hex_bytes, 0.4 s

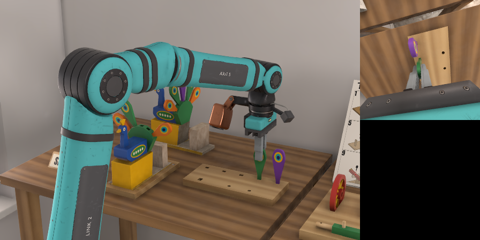R 212 653 1529, 0 100 0, -50 0 -86, 7. Base. Camera 745, -1 34 94, 100 1 0

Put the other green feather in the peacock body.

7458CA542809787800FFC800800800
